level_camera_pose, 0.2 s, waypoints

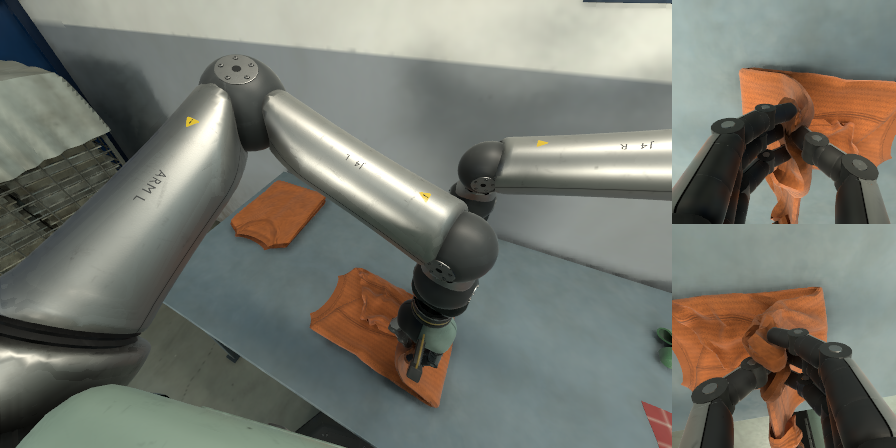R 248 497 315, 5 100 -4, 85 -7 -53, 3, tips 0 -14 144, 23 -5 143, 0 7 148, -23 1 145. L 156 500 158, 7 100 -4, -85 8 52, 4, tips 0 15 144, 23 2 144, 0 -6 147, -23 3 144. Base. Head 12 45. Camera 693, 0 71 71, 100 0 0
R562624329505600496585493447003t500500500i500500500m500500500r500500500 L539625289507600496415508552004t500500500i500500500m500500500r500500500 B500500500 E500500

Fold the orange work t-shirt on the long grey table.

R558628331507600496585492447000t500527485i500492496m500482491r500488494 L535629292508600495415510552000t500473485i500508496m500519491r500511494
